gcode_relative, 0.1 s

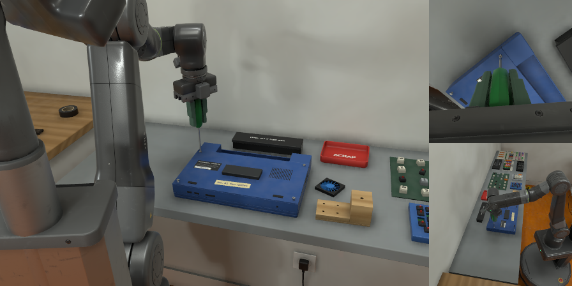R 534 -117 967, 0 0 -100, 61 -79 0, 24. Base. Camera -486 -192 1438, 88 3 -47, 0 -100 -5

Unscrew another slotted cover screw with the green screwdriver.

G91 G1 X0.0 Y0.0 Z0.0 A0.0 B0.0 C12.1 S0.0
